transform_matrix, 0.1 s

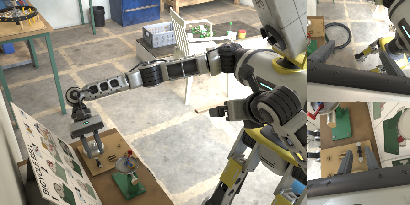R 581 -307 905, 5 69 -73, 100 -7 0, 30. L 316 34 1169, -34 -73 -60, -91 42 0, 110. Camera 851 434 1621, -48 -68 -56, -81 58 -1
right matrix: 0.051 0.998 0.047 0.581 0.724 -0.070 0.686 -0.307 0.688 -0.001 -0.726 0.905; gripper: 0.030
left matrix: -0.254 -0.906 -0.340 0.316 -0.542 0.424 -0.726 0.034 0.801 0.000 -0.598 1.169; gripper: 0.110

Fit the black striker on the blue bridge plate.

right matrix: 0.066 0.996 0.061 0.581 0.716 -0.090 0.692 -0.307 0.695 -0.002 -0.719 0.905
left matrix: -0.254 -0.906 -0.340 0.315 -0.541 0.424 -0.726 0.034 0.802 0.000 -0.598 1.169
